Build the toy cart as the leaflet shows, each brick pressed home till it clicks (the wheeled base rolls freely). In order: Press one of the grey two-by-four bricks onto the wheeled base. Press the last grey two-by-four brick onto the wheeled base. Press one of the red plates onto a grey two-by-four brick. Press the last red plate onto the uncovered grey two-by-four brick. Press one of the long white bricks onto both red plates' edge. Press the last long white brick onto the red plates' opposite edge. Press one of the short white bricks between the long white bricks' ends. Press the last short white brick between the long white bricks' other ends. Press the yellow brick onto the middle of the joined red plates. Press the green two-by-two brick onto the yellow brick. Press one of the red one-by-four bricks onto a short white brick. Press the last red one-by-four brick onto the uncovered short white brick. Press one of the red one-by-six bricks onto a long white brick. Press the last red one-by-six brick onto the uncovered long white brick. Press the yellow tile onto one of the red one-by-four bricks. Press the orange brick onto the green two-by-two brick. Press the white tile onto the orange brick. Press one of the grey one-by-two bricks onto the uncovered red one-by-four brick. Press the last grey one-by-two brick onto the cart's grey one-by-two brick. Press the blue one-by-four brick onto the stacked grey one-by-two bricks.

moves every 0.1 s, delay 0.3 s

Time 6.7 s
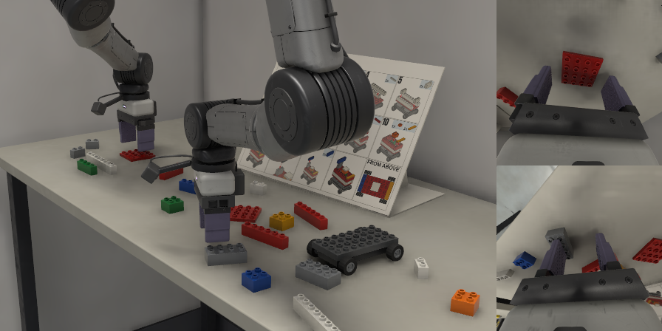C518 R488618525500600500481500598051e521549454 L436619664500600500444500583084e423528596

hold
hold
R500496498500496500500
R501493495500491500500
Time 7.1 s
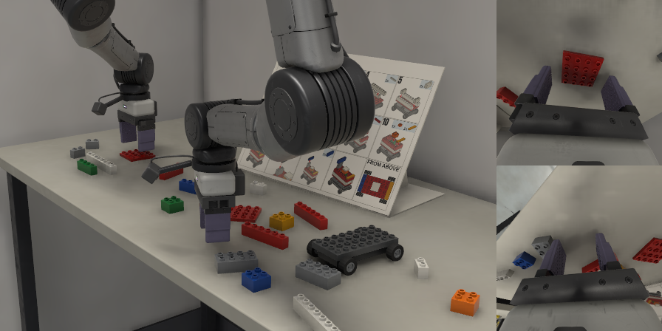C518 R488618525500600500481500598051e522549454 L436619664500600500444500583084e423528597

R503493492500483500500
R503495491500476500500e522494501
R503496490500472500500e526493503
R504496489500470500500e525492503
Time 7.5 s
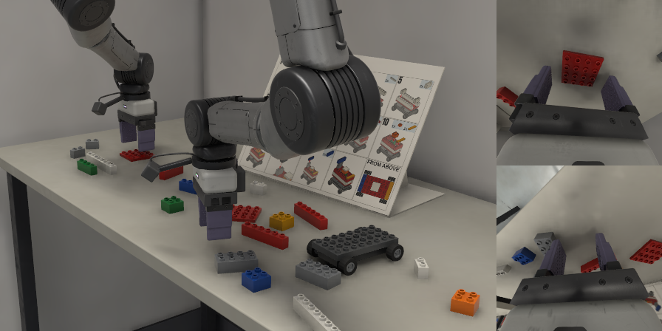C518 R488616523500600500467500594051e525548453 L436619664500600500444500583084e423528597

R503497488500470501500e524491503
R503498487499470501500e523491505
R504499488499470500500e516493500
R504499488500471500500e509495494
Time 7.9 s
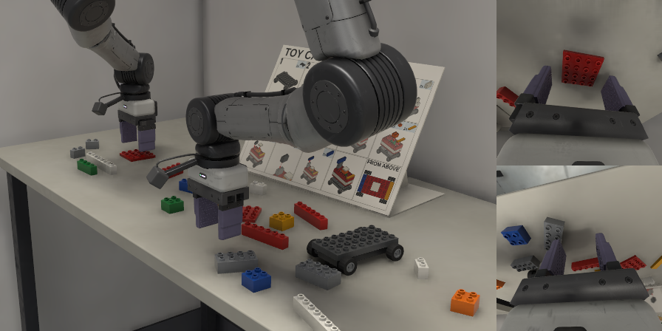C518 R490614519500600501434500575051e533545454 L436619664500600500444500583084e423528597

R503499487500471500500e504496489
R503500487500470500500e502496488
R503500488500470500500e498497485
R504501488500471500500e499497485
